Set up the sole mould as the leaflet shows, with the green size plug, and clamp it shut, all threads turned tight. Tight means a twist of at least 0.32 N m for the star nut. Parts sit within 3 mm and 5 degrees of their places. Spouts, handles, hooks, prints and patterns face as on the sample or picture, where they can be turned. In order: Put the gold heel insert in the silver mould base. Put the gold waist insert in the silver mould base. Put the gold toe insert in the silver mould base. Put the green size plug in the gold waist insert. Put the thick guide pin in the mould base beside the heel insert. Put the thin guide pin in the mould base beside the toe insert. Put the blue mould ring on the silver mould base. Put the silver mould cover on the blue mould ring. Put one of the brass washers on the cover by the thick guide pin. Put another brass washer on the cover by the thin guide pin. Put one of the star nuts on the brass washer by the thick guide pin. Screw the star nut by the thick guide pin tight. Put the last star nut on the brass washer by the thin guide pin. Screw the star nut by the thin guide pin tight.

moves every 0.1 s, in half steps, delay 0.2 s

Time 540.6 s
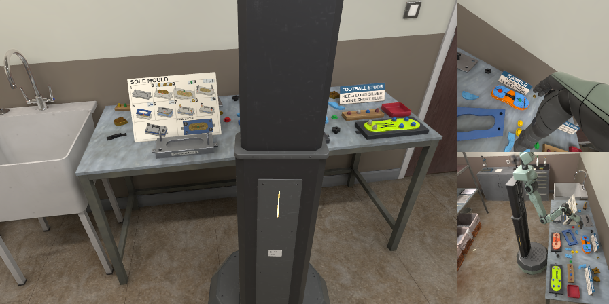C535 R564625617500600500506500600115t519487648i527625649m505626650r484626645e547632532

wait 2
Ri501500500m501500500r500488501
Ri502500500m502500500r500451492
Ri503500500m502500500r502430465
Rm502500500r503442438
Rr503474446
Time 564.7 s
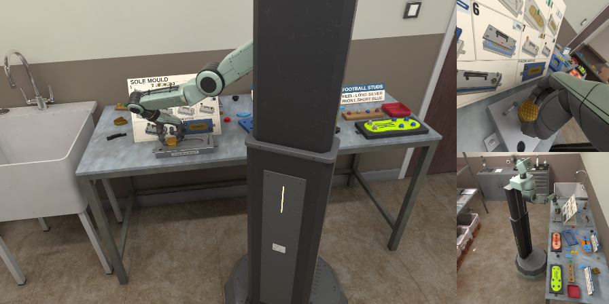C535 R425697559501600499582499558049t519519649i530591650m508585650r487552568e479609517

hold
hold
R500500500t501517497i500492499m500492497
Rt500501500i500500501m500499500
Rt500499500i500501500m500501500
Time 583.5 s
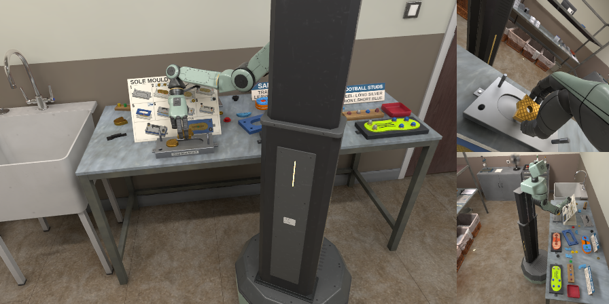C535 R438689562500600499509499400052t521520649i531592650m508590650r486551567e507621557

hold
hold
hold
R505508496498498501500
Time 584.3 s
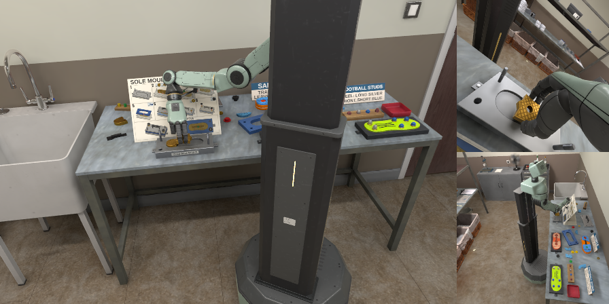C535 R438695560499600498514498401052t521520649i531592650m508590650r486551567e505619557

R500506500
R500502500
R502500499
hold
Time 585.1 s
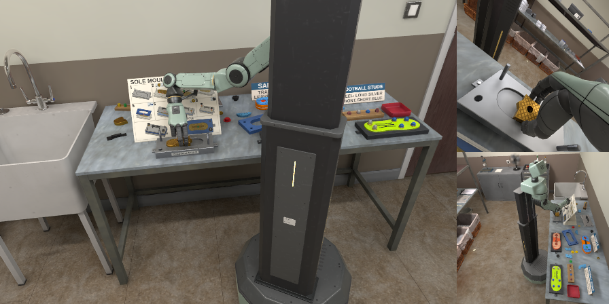C535 R438697560499600498515498401052t520520649i531592650m508590650r486551567e505619557

hold
Rt500499500i500500499m500501500
Ri500501500
Rt499494500i500505500m500505500r500500501
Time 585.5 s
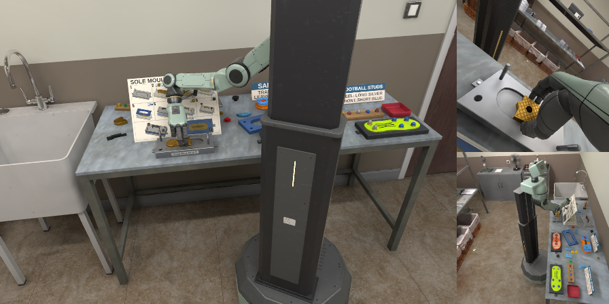C535 R438697560499600499514499401055t520519649i531594650m508592650r486551567e505619557

Rt499490500i500508500m500508500r500498506
Rt499489500i500506500m500507500r500499506
Rt499492500i500502500m500504500r500499506
R500500500r500499506
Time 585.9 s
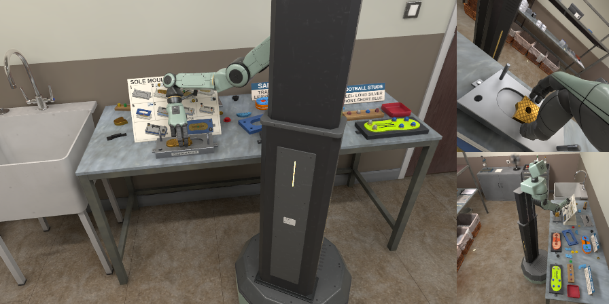C535 R438697560499600498515499401070t519511649i531601650m508599650r487550572e505619557

Rr500499505
R500498500r500499504
R500492500t500501500
R500484500t501503500
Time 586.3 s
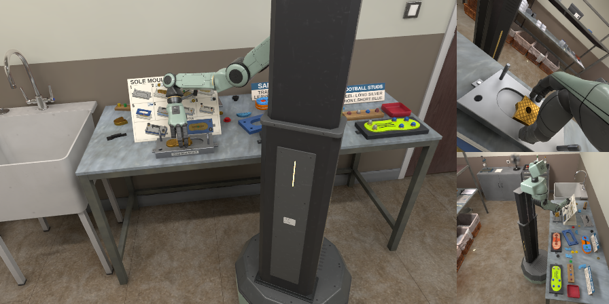C535 R438697560499600498515498401074t519507649i531601650m508600650r487549579e505619557

R502478499t501504500
R502478499
R500482500
R500486500t500501500
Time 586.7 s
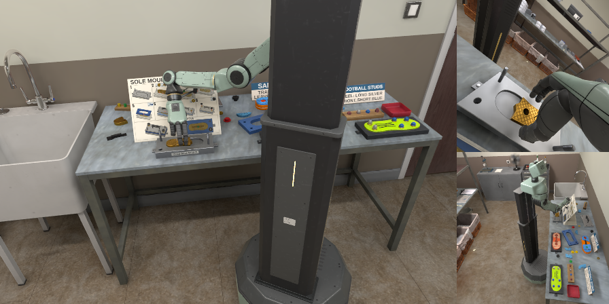C535 R438693560499600498514498401071t520511649i531601650m508600650r487548579e506620556

hold
hold
hold
R500486500500504500500t500497500i500503500m500504500
R499470503500508500500
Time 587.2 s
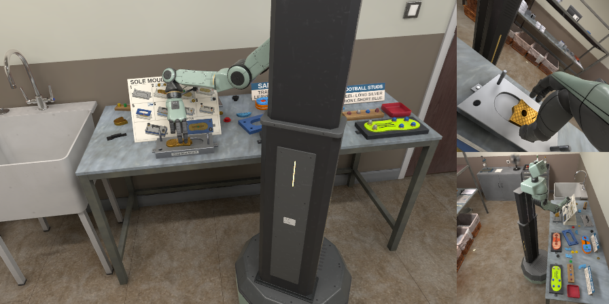C535 R438691560499600498514498401070t520511649i531601650m508600650r487548579e506620556

R498456513500516500500t500497500
R498446526500524500500
R496440539500530500500
R493436547498534501500
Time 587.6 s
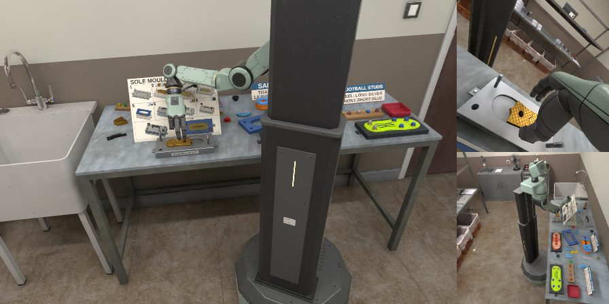C535 R437683562499600498505499400076t519509649i531604650m508604650r487548579e509623557

R493434549497536499500
R493436549497536499500
R493436549498536501500
R493436549498536501500
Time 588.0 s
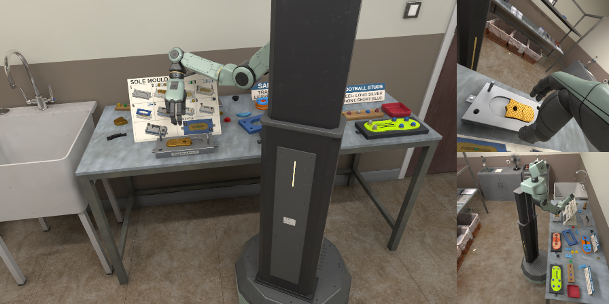C535 R436669572499600498479498402076t519508649i531604650m508604650r487548579e512623563

R494440551500536500500
R494442551500536500500
R494444553500536500500
R494448553500536500500
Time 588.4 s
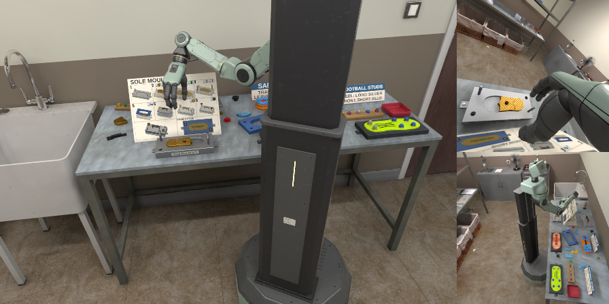C535 R434655583498600498453497412076t519508649i531604650m508604650r487548579e514622568

R495452554500536500500
R498454556500536500500
R498458558500536500500
R498462558500536500500
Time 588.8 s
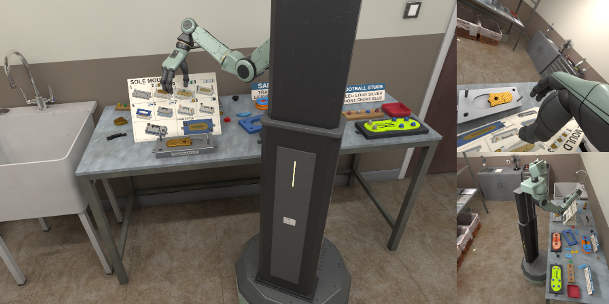C535 R433644595497600498430496428076t519508649i531604650m508604650r487548579e515619573

R499466559502536499500
R501470559502534499500
R502476563502536499500
R502478563502536499500
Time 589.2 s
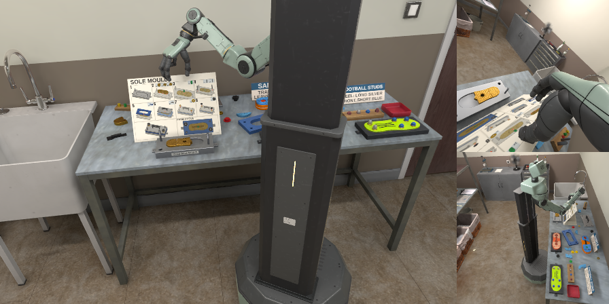C535 R433636608497600499413497450076t519508649i531604650m508604650r487548579e516617578

R503482565502536499500
R503484566501536497500
R503486566501536497500
R505486564502534499500
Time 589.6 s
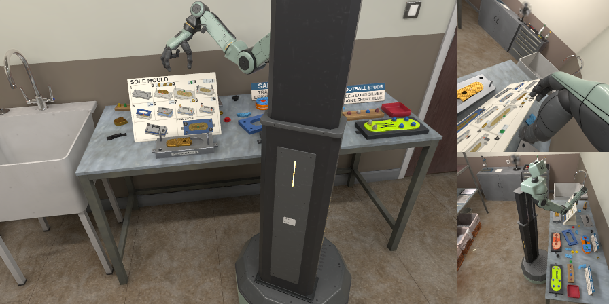C535 R433631623498600500403498476076t519508649i531604650m508604650r487548579e517614582

R505488558502530499500
R502490550499528498500
R502496537500520500500
R501498523502512499500
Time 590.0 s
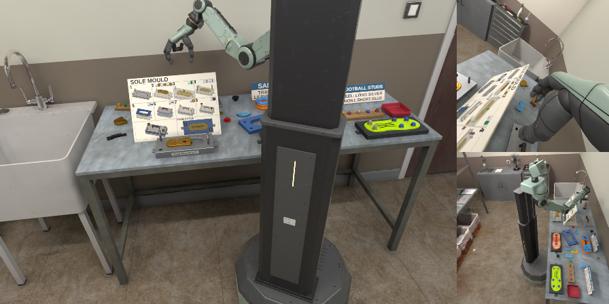C535 R434629636500600500400500501076t519508649i531604650m508604650r487548579e517610586

R501502508502506499500
R501500502
hold
hold
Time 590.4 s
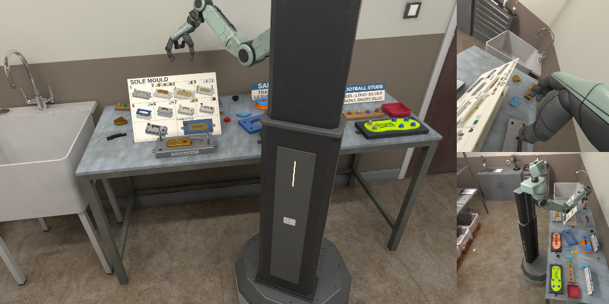C535 R434628641500600500400500510076t519508649i531604650m508604650r487548579e517610587

B500500501
B500500503
B500500507
B500500512
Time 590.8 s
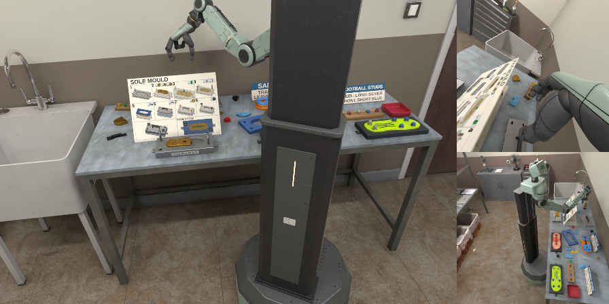C535 R434628641500600500400500509076t519508649i531604650m508604650r487548579e517610587

B500500516
B500500519
B500500522
R499500498 B500500526
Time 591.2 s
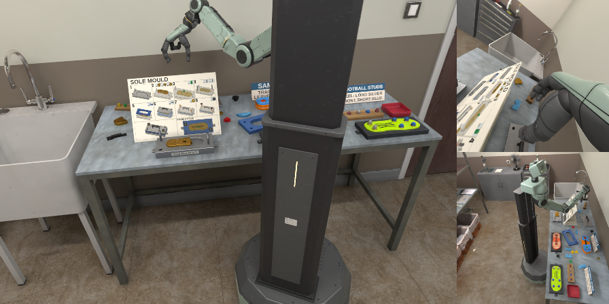C535 R428628634500600500400500505076t519508649i531604650m508604650r487548579e514610584

B500500530
B500500533
B500500536
B500500540
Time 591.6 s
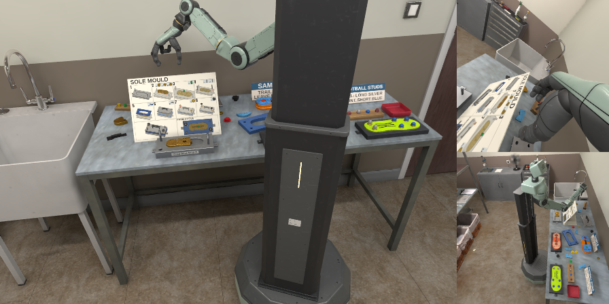C535 R417628621500600500400500496076t519508649i531604650m508604650r487548579e507610579

R500500498 B500500543
B500500545
B500500548
R500498500 B500500551
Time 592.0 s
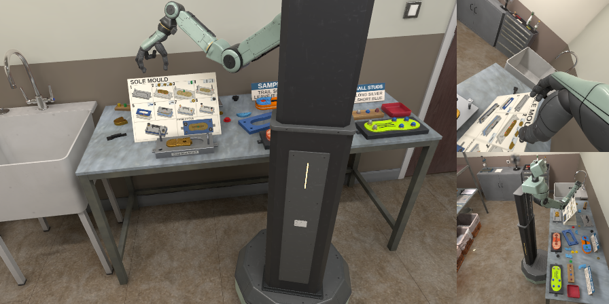C535 R404628601500600500402500483076t519508649i531604650m508604650r487548579e498610571

B500500554
B500500557
R500500498 B500500559
B500500561
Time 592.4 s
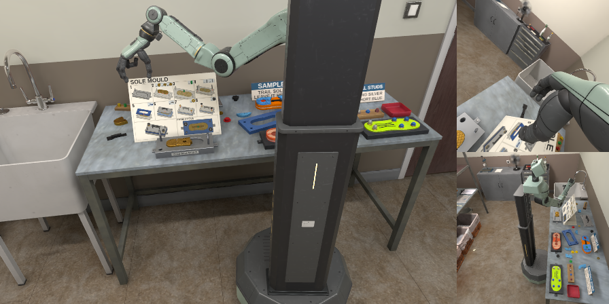C535 R390628573500600500406500467076t519508649i531604650m508604650r487548579e488610559

B500500563
B500500564
B500500566
B500500567
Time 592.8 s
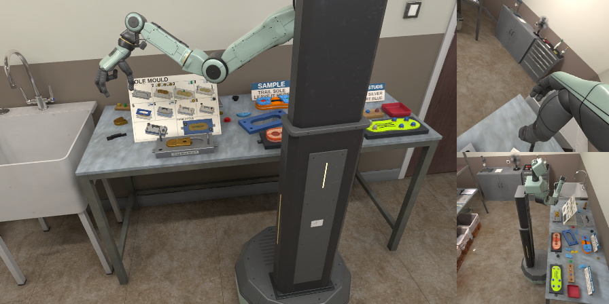C535 R381628538500600500414500449076t519508649i531604650m508604650r487548579e480610543

B500500568
B500500569
B500500570
B500500571
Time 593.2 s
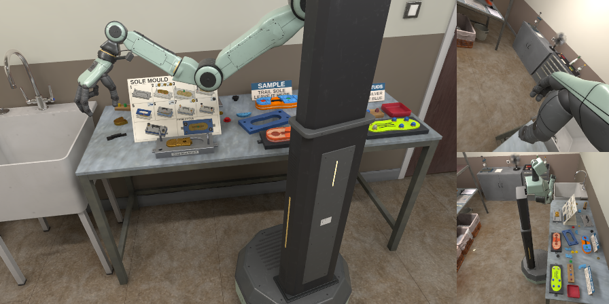C535 R379628499500600500426500432076t519508649i531604650m508604650r487548579e474610525

B500500571
B500500572
B500500572
B500500571
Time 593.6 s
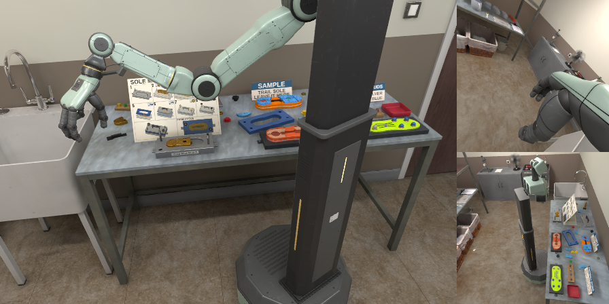C535 R385628459500600500443500418076t519508649i531604650m508604650r487548579e473610505

B500500570
B500500570
B500500569
B500500568
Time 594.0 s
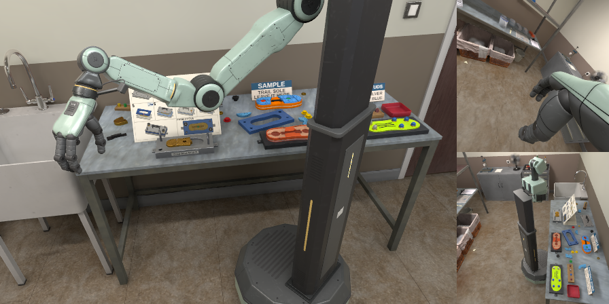C535 R400628421500600500462500407076t519508649i531604650m508604650r487548579e476610485

B500500567
B500500565
B500500563
B500500562
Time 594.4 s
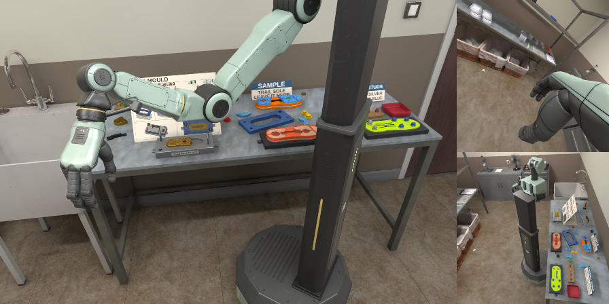C535 R421628389500600500482500402076t519508649i531604650m508604650r487548579e483610467

B500500560
B500500557
B500500555
B500500553
